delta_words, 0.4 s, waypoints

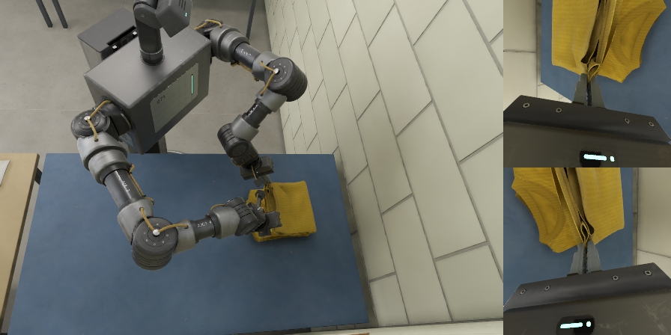R 244 1119 356, 51 84 19, 84 -54 8, 4. L 227 1118 524, 54 84 -8, -84 54 -8, 4. Base. Camera 2075, 13 88 45, 99 -15 0

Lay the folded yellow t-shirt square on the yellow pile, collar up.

R left 16 down 29 near 1 tipright 1 close 1 L left 16 down 29 near 1 tipright 1 close 4 B500500500
